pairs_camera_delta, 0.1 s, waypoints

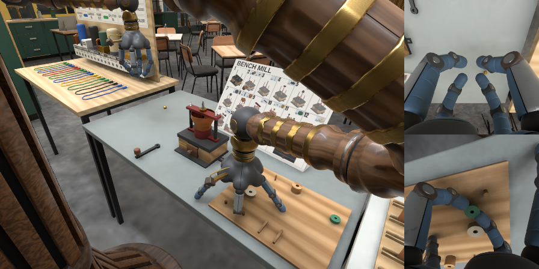R 112 213 701, 1 86 52, 20 -51 84, 20, tips 0 -20 161, 128 0 171, 1 20 161, -131 0 170. L -293 -285 1035, 0 86 52, -100 3 -4, 31, tips 0 25 179, 25 0 179, 0 -25 179, -25 0 178. Base. Camera 1343, 0 -85 -52

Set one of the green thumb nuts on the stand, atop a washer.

R: position x=-15 y=-42 z=-8 rotation rx=+0.0 ry=-0.1 rz=+0.3 grip=-14 thumb thumb_x=+0 thumb_y=+8 thumb_z=-5 index index_x=-9 index_y=+0 index_z=+5 middle middle_x=-2 middle_y=-12 middle_z=-8 ring ring_x=+8 ring_y=+0 ring_z=+4 | L: position x=+0 y=+0 z=+0 rotation rx=+0.0 ry=-0.4 rz=-0.3 grip=-1 thumb thumb_x=+0 thumb_y=+0 thumb_z=-1 index index_x=+0 index_y=+0 index_z=+0 middle middle_x=+0 middle_y=+0 middle_z=+0 ring ring_x=+0 ring_y=+0 ring_z=+0 | base forward=+0 left=+0 turn_left=+0.0
